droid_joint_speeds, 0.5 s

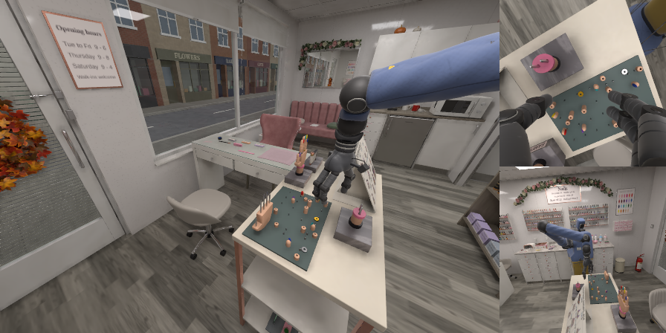R joints 132 24 -123 108 -66 31 35, 722 -92 1029, 1 -1 -100, -70 71 -1, 96, tips 0 -65 177, 15 54 178, -15 54 178. Torso joints 569. Camera 142 27 1413, 83 30 -47, 34 -94 0

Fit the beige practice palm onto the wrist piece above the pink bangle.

[0.07, -0.23, 0.01, 0.00, 0.18, 0.09, -1.13, 0.61, 0.000, 0.030, 0.000, 0.000, -0.029, 0.000, 0.000, -0.035, 0.000, 0.000]
